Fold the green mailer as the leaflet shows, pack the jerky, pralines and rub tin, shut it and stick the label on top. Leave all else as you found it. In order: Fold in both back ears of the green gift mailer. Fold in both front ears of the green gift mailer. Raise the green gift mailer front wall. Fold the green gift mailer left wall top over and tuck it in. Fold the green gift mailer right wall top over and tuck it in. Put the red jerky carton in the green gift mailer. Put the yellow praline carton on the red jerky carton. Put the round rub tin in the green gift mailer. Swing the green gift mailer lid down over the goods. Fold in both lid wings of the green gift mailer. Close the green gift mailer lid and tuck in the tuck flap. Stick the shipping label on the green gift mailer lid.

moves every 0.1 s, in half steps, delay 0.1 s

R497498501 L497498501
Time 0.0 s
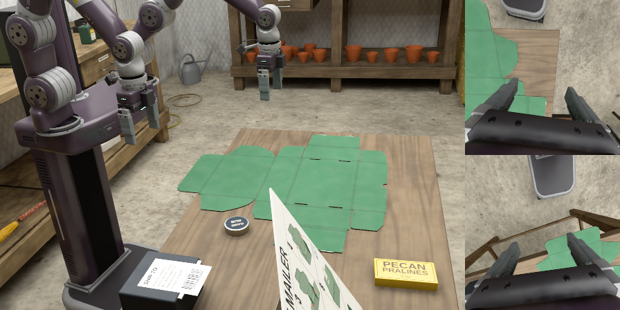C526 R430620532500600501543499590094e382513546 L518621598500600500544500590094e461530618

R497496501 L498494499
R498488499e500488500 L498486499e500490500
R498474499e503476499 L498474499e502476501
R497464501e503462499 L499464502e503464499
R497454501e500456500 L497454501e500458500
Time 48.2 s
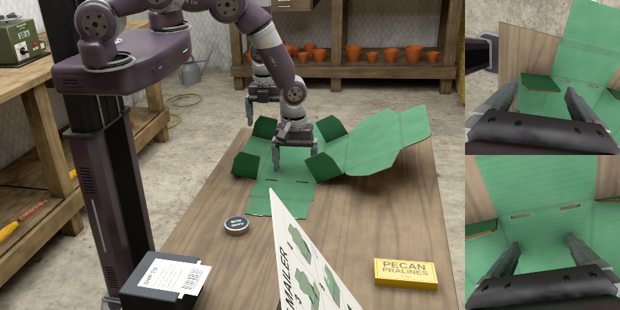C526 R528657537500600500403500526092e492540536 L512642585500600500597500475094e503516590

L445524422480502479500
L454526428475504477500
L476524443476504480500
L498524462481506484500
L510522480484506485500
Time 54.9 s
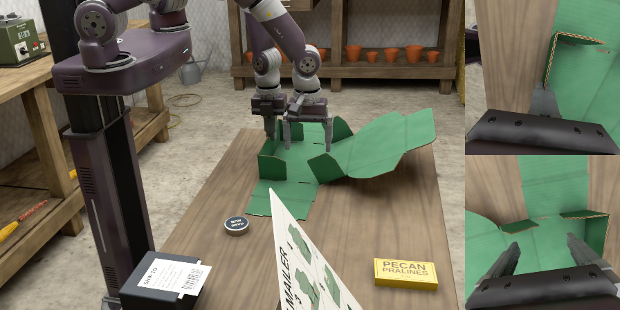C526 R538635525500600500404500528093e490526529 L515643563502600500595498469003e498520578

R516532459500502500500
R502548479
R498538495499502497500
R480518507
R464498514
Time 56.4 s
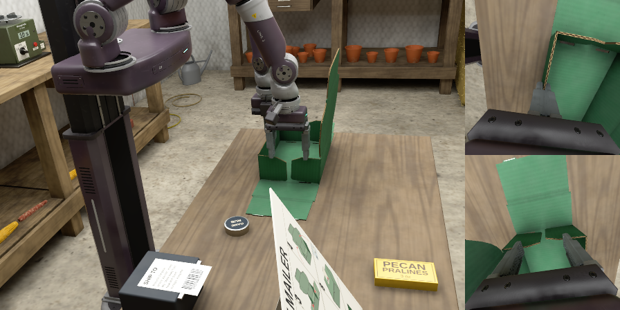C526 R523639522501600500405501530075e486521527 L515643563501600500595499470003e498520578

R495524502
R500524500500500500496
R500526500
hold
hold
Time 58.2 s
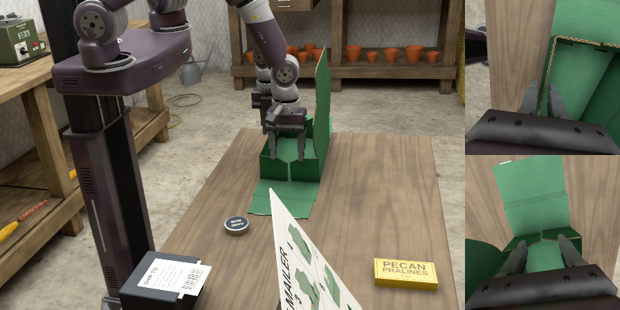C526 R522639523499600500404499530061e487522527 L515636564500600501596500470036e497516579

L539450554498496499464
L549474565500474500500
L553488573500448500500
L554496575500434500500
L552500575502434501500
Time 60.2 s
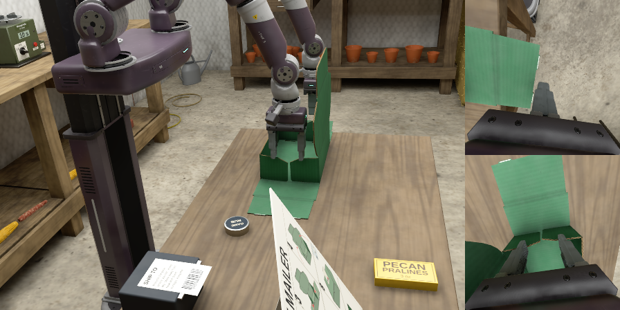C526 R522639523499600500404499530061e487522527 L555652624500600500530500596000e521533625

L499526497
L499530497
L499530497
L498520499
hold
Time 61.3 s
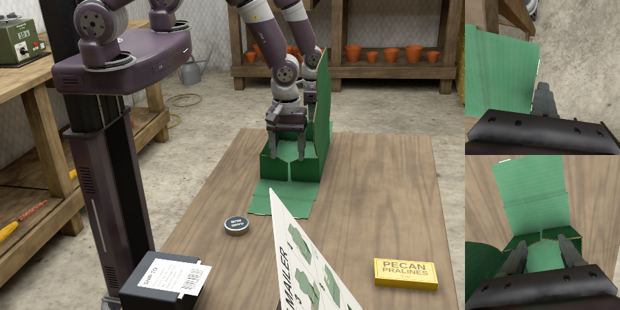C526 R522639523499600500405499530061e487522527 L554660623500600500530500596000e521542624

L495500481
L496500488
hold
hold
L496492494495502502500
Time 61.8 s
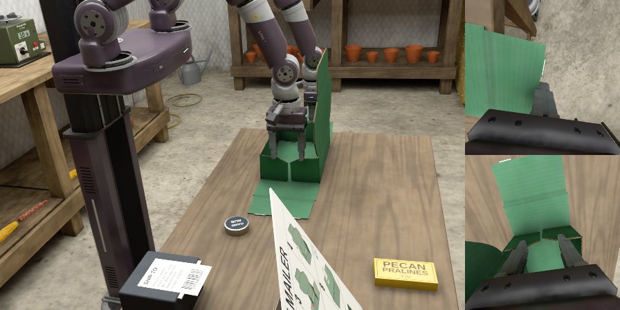C526 R523639523499600500405499530061e487522527 L554660621500600500529500596000e521542623

L496484494488502504500
L497480492480500507500
L495480491475500509500
R496518499 L494480487465500512500
L494476483458500513500
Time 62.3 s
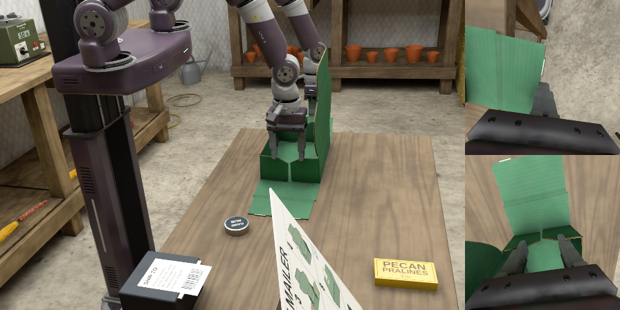C526 R523639523499600500404499530060e487522527 L554656620494599484530516594000e521540627

L493472475461500510500
L490470470474500507500
L487468462488500504500
L483466457
L483464452507500499500
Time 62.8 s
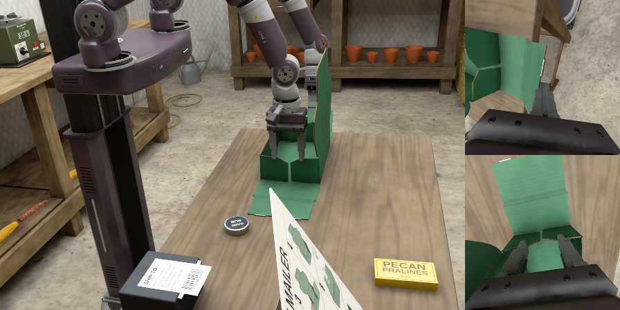C526 R523639523499600500405499530060e487522527 L552648614488591461527541587000e521539634

L483462452517500496500
L483458452522500494500
L483454452526502493500
L483454450529502492500
L481456445532500491500
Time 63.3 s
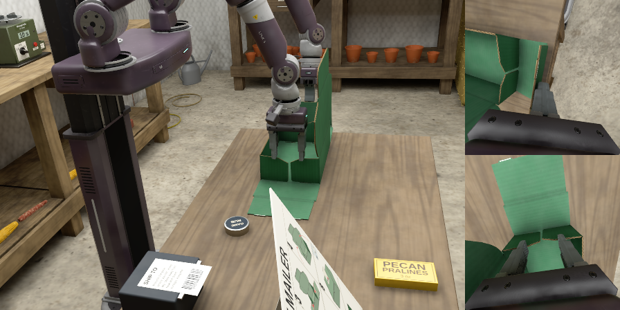C526 R523639523500600500405500530060e487522527 L548637602493597477529524593000e518524621

L480462438530500490500
L477468433525500493500
L476476430517502494500
L477486435510502497540
L484498459494500504500
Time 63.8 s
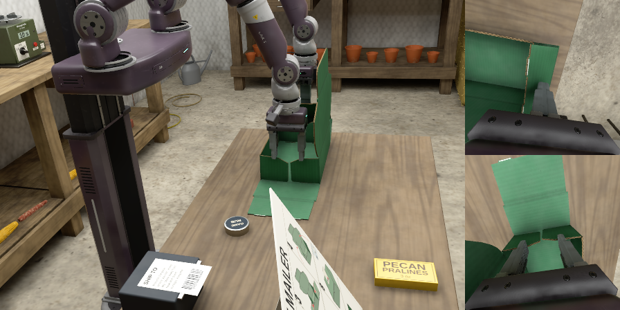C526 R523639523499600500404499530060e487522527 L543629586499600498530502595000e510513602

L493508484477500508540
L502520505468500511540
L504530512463500511534
L504534506463500511500
L501532498468500509477
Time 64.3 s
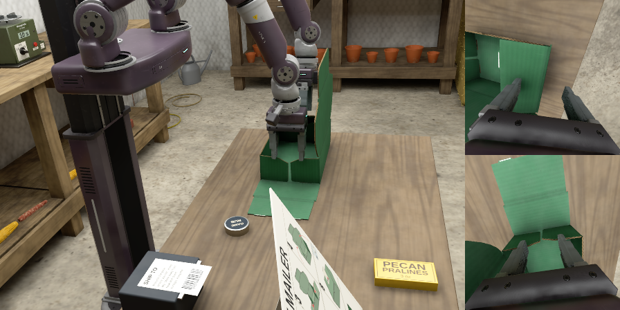C526 R523639523500600500405500530060e487522527 L542633583492597475529526592083e513517606

L497520486480500507500
L493510475490500503475
L489508468
L489508468503500499500
L492506477
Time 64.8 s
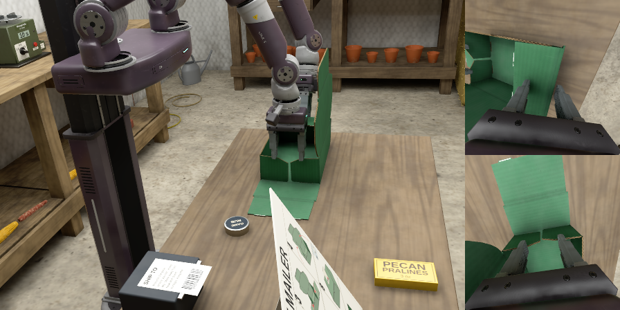C526 R523639523500600500405500530060e487522527 L541637578488592463528539588050e515524609

L497502492503500499500
hold
hold
L496512499521500496500
L496522500543500489496
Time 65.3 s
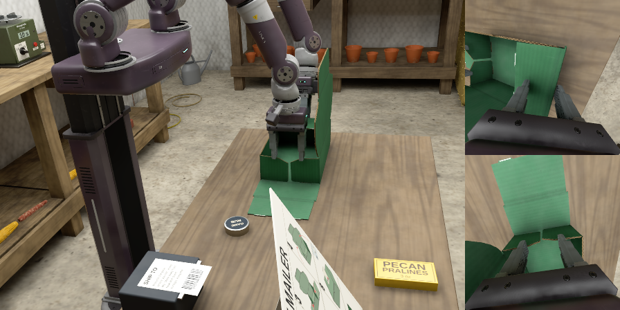C526 R523639523500600500405500530060e487522527 L540638577489593465528536589051e515524607

L494526498552500484500
L498528499547500480492
L506528500522500468500
L511528500492500456491
L517526500476502452500
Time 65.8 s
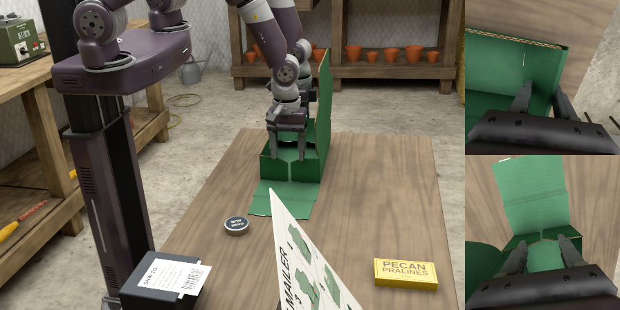C526 R523639523500600500405500530061e487522527 L541643577510599496530501595035e511523593

L521526502477502450491
L526518500485498447500
Re501514498 L524516499493494448500e500550474
L517512500499496465500
L510510502501498486475
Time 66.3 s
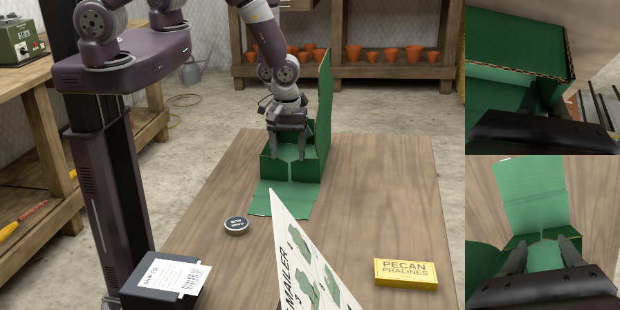C526 R523639523499600500405499530061e487522527 L546648577551585483530501595025e510530591

L506506507
L506506507
L506508507500500500500
hold
L506510507
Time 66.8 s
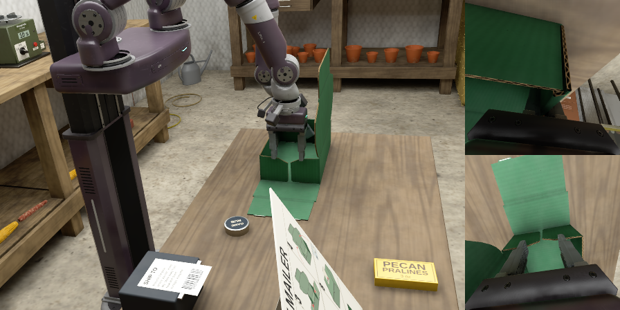C526 R523639522500600500405500530060e487522527 L546649577553583484530500596013e510532590

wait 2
L506514507500500500506
L506522507
L506526507
L503524508
L503522508
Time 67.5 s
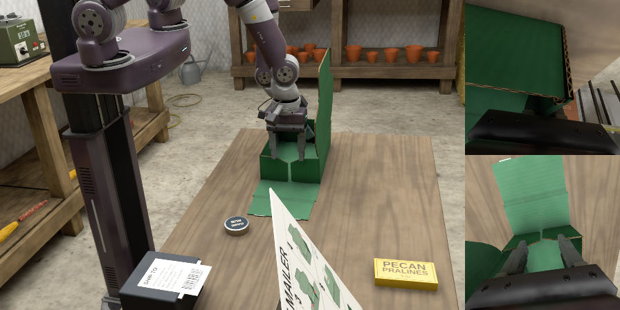C526 R523639522500600500405500530060e487522527 L547650577553583484529500596014e510534590

L503524508
L504524506
L504526506
hold
L504526506
hold
hold
L504526506
hold
hold
L504528506
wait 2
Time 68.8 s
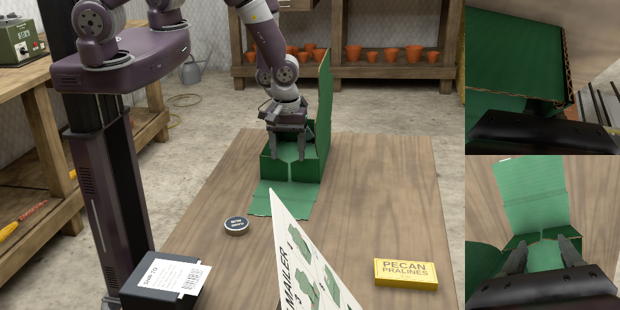C526 R523639522500600500405500530060e487522527 L546651578552584484529500596014e510534590

hold
hold
L503500508498502495490
L502498512497502492500
L503496510
L503496508
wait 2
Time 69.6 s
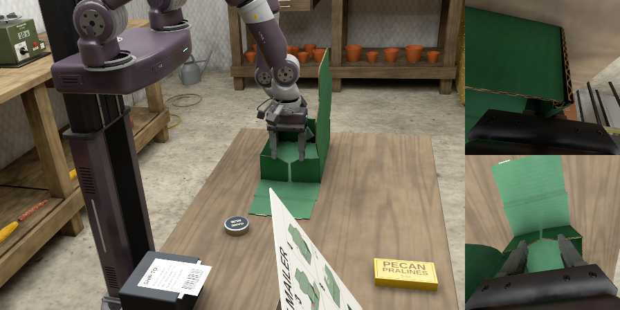C526 R523639523499600500405499530060e487522527 L546651579552584485528500596013e510534590

hold
L505500504497504492506
L505506504
L505512504
L505518504
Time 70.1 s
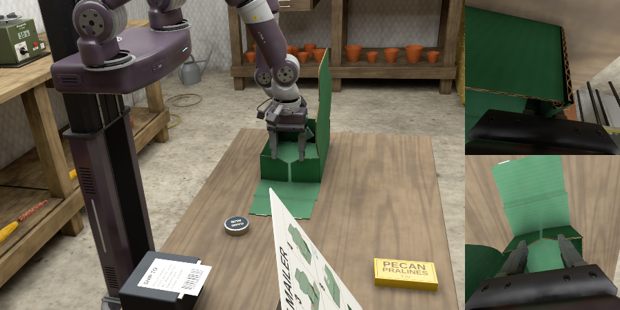C526 R523639523500600500405500530060e487522527 L546651579553584485528500596014e510534591

L505522504
L505524504
L505526504
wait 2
L505528504498504495508
hold
L505530504
L505530504
hold
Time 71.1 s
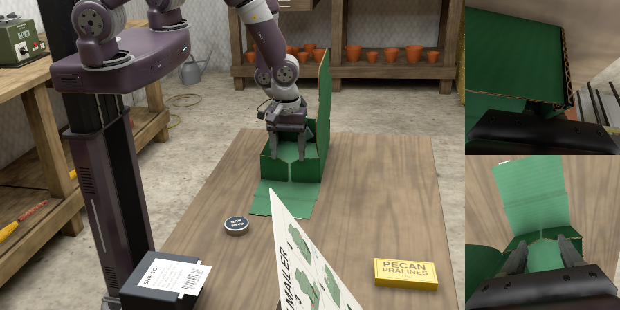C526 R523639523500600500405500530060e487522527 L546651579552584485528500596014e510534591

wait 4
L504512506497506490510
L504496506500508489506
L503492508502506490500
L503496508504504491478
L503498508506504491500
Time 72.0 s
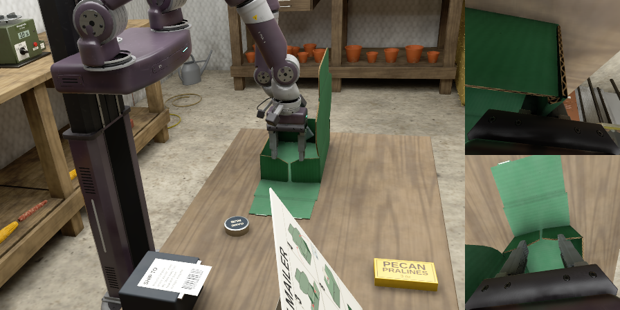C526 R523639522499600500405499530060e487522527 L546650579554583485530498595021e510533591

L505500509507502492500
hold
L503500508
hold
hold
hold
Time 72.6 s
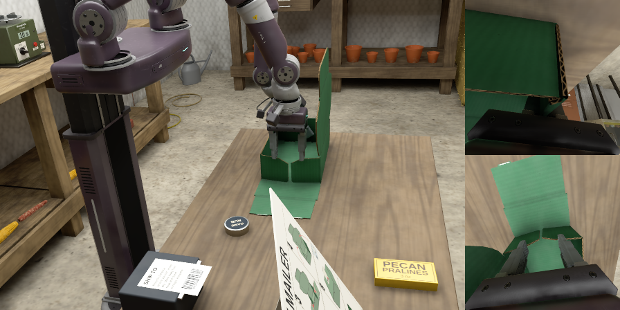C526 R523639523500600500405499530060e487522527 L546649579555582487531495595014e510533590

L503506508505502493507
L503516508
L503524508504500495500
L501528507503498499507
hold
L501526507
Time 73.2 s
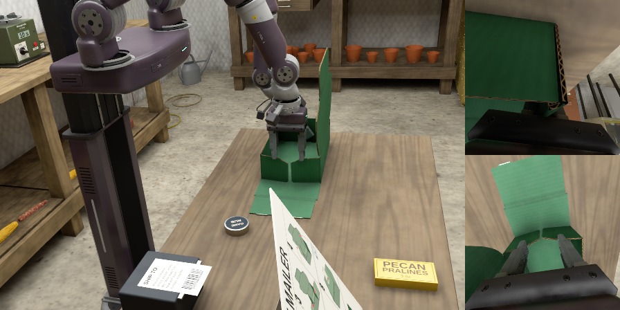C526 R523639523500600500405500530060e487522527 L546650580556582487532493595016e510534590

hold
L503526508502500494500
hold
L504526506
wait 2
L504528506
L504530506502500494510
L504532506502500494504
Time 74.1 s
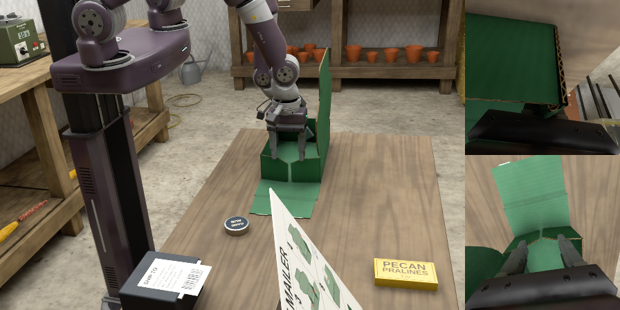C526 R523639523500600500405500530060e487522527 L546650580555582487532493595016e510535590

L504532506500500494497
L505532504
L505532504
L505532504497500490497
hold
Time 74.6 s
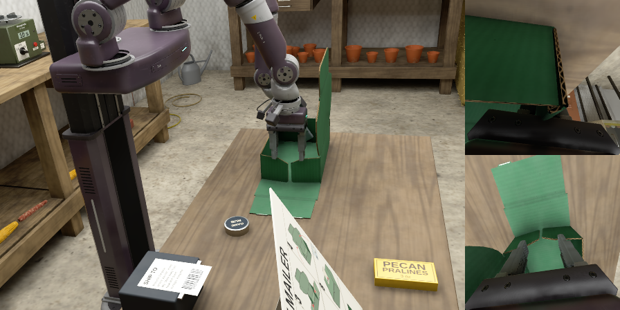C526 R523639523500600500405500530060e487522527 L546651580553584489532492594023e510535590

hold
hold
hold
L505528504498500488480
L505524504
L507520505
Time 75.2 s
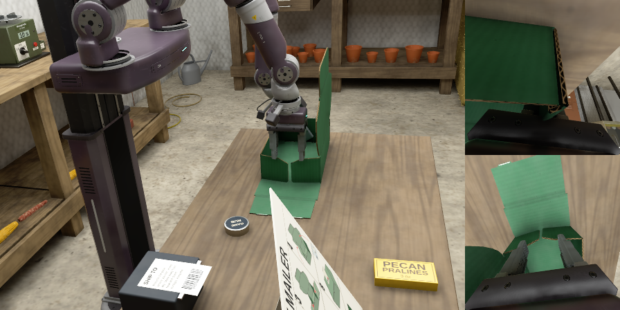C526 R523639523500600500405500530060e487522527 L546651580553584488532493594016e510534590

L507516505
L507512505
R496516500 L507510505
R496502500 L507508505
R496488500
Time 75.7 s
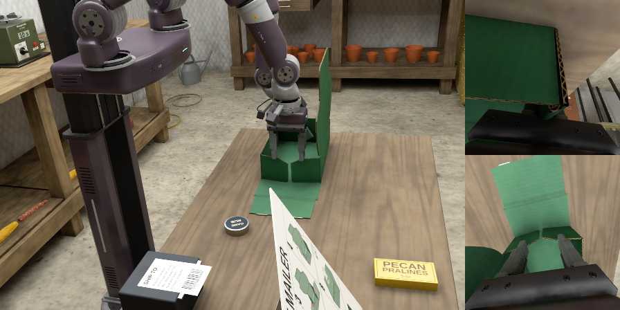C526 R523639523500600500405499530060e487522527 L546651580552584487532495595015e510534590

R495480502498508499500
R499478504499522497500
R499480502500554500500
R502482501500586500500 L507510505
R502482501500602500500
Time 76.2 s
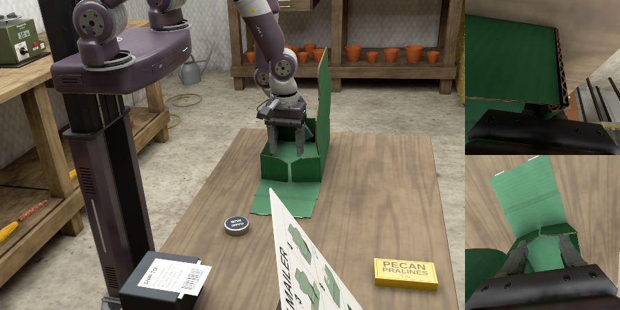C526 R522635522500600500412500547060e485518527 L546651580553584487531495595015e510534590

R502482501500604500500
R503482499500606500500
R505484498500598500500
R504492500500562500500
R502498501500524500500
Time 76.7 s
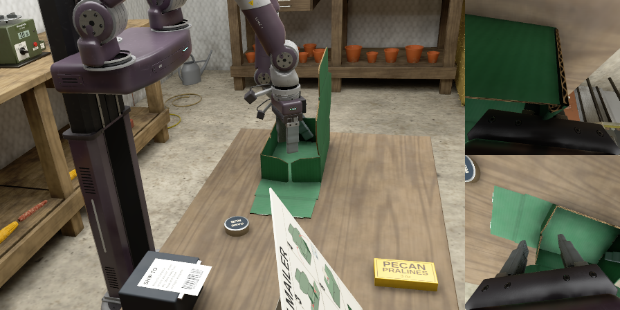C526 R523630522500600500484500599060e484515527 L546651580553584487531495595015e510534590

R499500502
R499500502500500500500
L507510505503502488510
L507510505503502488506
hold
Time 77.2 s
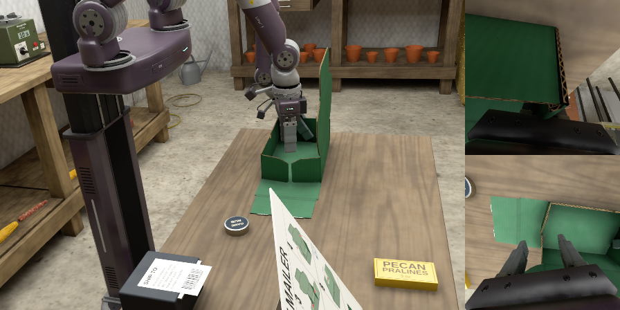C526 R523630522500600500495500600060e484515527 L546651580553584487531494595025e510534590

hold
L502512505
L501506503499498493500
L497498501498496495500
R499498502 L497496501
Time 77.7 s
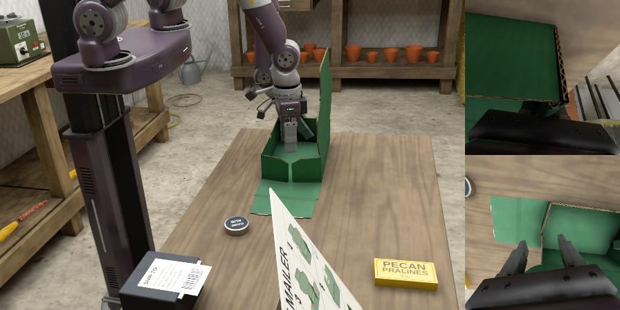C526 R523630522500600500495500600060e484515527 L546650580555583489530493595021e510534590

L497498501498500495479
hold
hold
hold
hold
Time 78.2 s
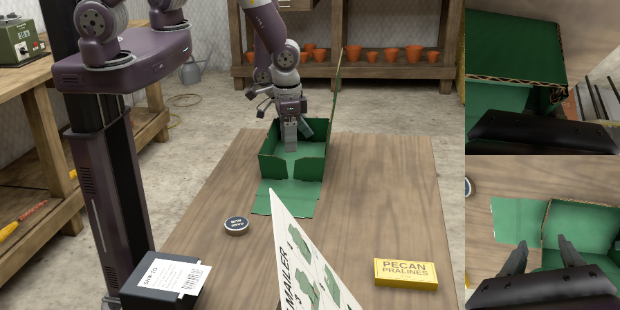C526 R523630522500600500495500600060e484514527 L546649580555582487530495595014e509533590

hold
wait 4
L499508502504500495507
L499518502
L499524502
L497526501503500499507
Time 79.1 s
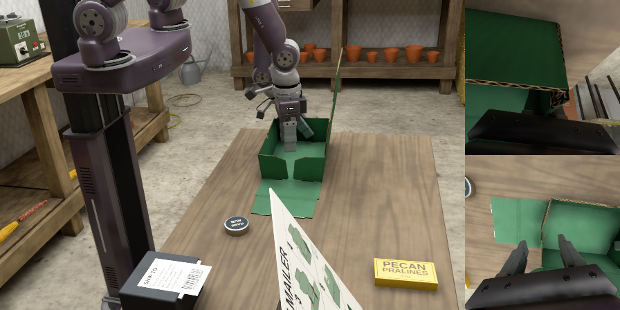C526 R523630522500600500495500600060e484514527 L546650580556582487529495595015e509534590

hold
L499524502
hold
L499524502
hold
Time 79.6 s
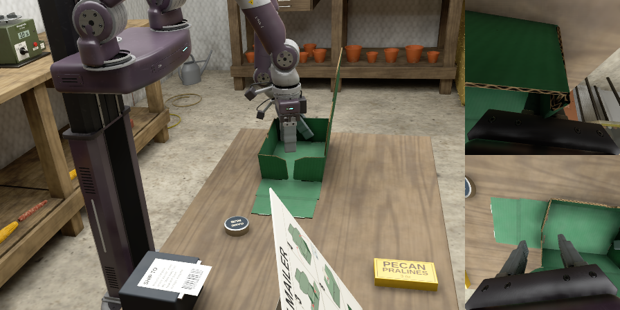C526 R523630522500600500495500600060e484515527 L546650580554583488529495595015e510534590

L500524500
hold
hold
hold
hold
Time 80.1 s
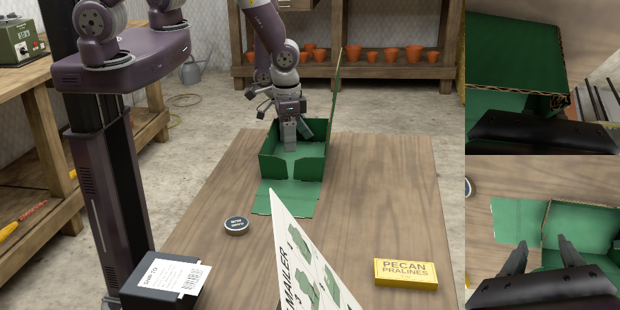C526 R523630522500600500495500600060e484515527 L546651580554583488529495595015e510534590

hold
hold
hold
hold
hold
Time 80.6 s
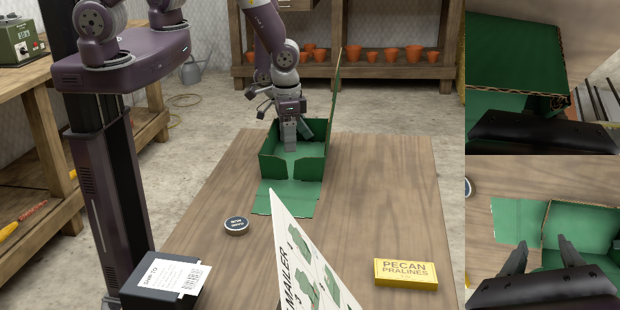C526 R523630522500600500495500600060e484515527 L546651580554583488529495595015e510534590

hold
hold
hold
hold
hold
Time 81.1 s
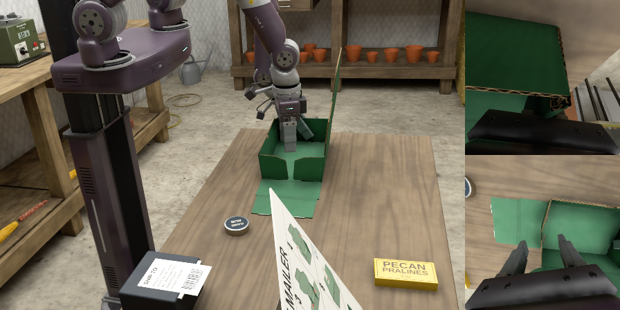C526 R523630522500600500495500600060e484515527 L546651580554583488529495596015e510534590

hold
L501524503
L501526503
L501528503
L501530503
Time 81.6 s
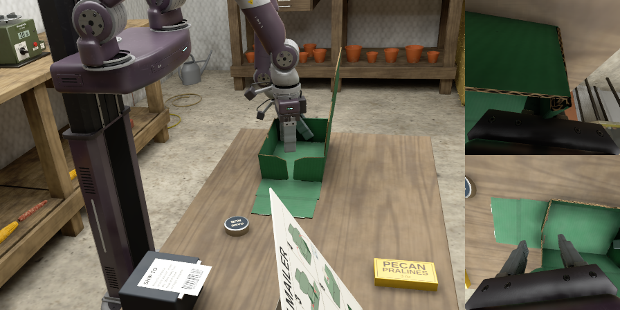C526 R523630522500600500495500600060e484515527 L546651580554583488529495596015e510534590

L501532503
hold
L503532503501502492507
L503532503
hold
hold
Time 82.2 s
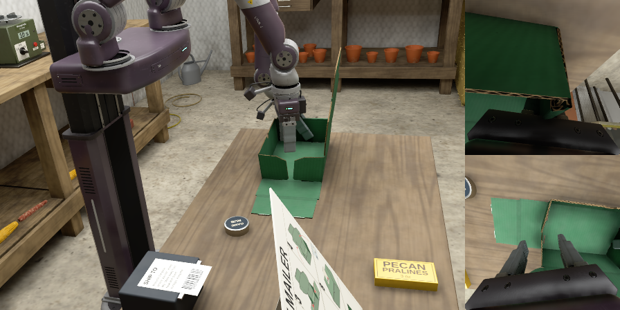C526 R523630522500600500495500600060e484515527 L546651580554584489529494596016e510535590

hold
R494504457500512500460 L503526503499502491490
R483508413500522500460 L503520503
R476512393500528500460 L503516503
R475514395499528502478 L503510503
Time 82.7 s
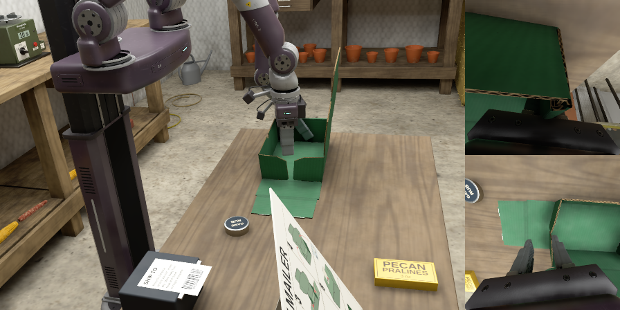C526 R521631513500600500503500600022e483515521 L546651580553584488529495596015e510534590

R473520396497530501500
R473530401498526499500
R474546408498516499500
R477560418
R484568448
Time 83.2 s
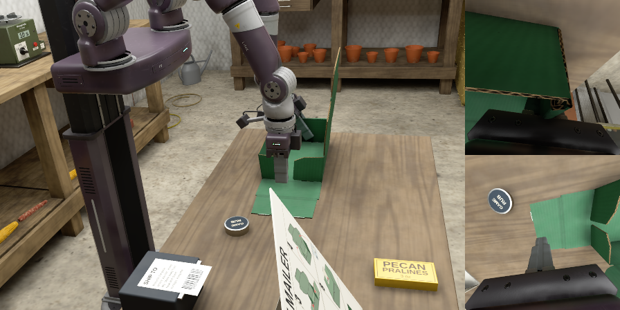C526 R515638486500600501525499597000e480523504 L546651580553584488529496596014e510534590

R492566477
R498556495
R500542500
R499532502
R499528502
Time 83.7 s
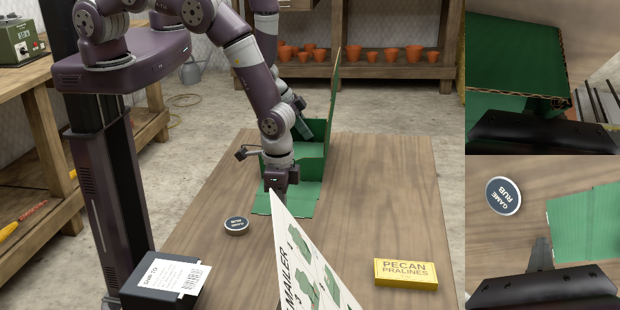C526 R513654479500600500525500597000e480537498 L546651580553584488529496596014e510534590

R499522502
R501516503
R501510503 L503510503
hold
hold
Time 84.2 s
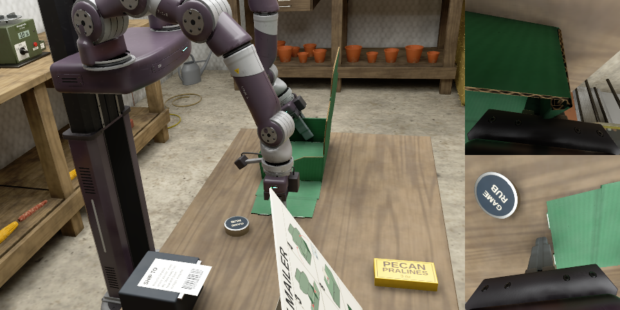C526 R513658479500600500525500597000e481541498 L546651580553584488529496596014e510534590

R501502509500502500500
R500496515
R503494520
R503496519
R501498513
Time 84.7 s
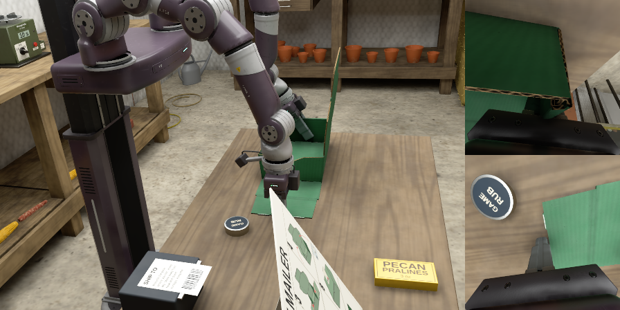C526 R513657481500600500526500597000e481540499 L546651580553584488529496596014e510534590

hold
hold
R500494506
R500488506
R500482506
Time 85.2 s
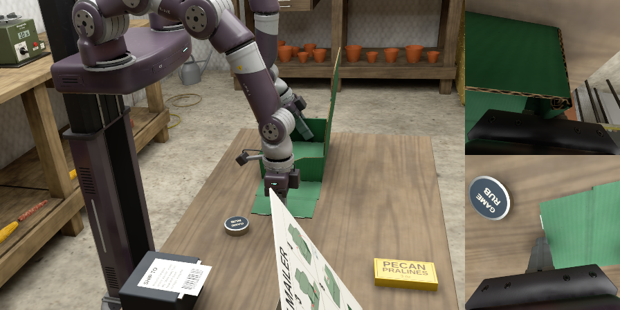C526 R513657482500600499526501597000e482539500 L546651580553584488529496596014e510534590

R499478508
R501470509
R502462512
R504458517
R504456523
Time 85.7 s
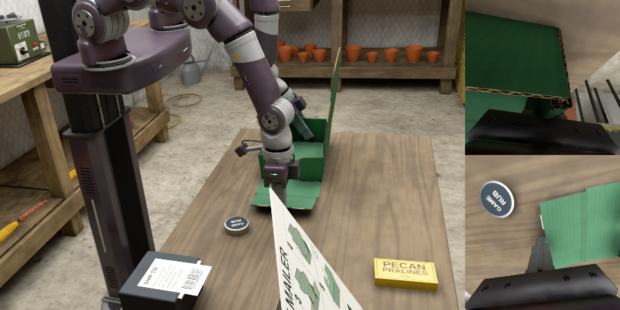C526 R514651482500600499526501597000e481533500 L546651580553584488529496596014e510534590

R507456531
R507462535
R505476526
hold
hold
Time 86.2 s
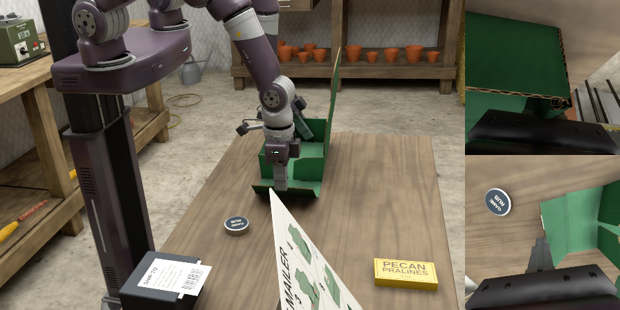C526 R515641488500600499526501597000e481524505 L546651580553584488529496596014e510534590

hold
R493514480
R486530460
R486546455
R490554466503500499500
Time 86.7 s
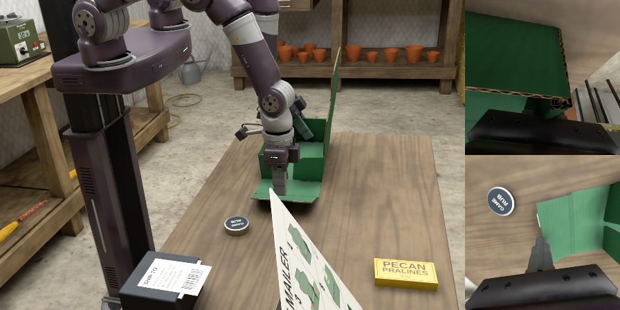C526 R514644484500600500526500597000e480527502 L546651580553584488529496596014e510534590

R494556483510500497500
R500548500519500495500
R503528514520500493500
R506508524520500493500
R506488524529500492500
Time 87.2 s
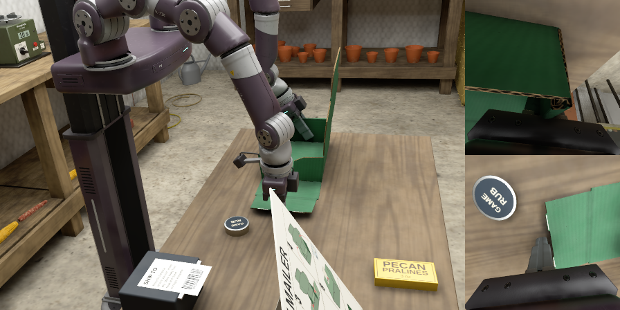C526 R513657480502599511526488596000e479541495 L546651580553584488529496596014e510534590

R504478521539500488500
R505474526537502489500
R506472533525502493500
R509470542512500496500
R511468552
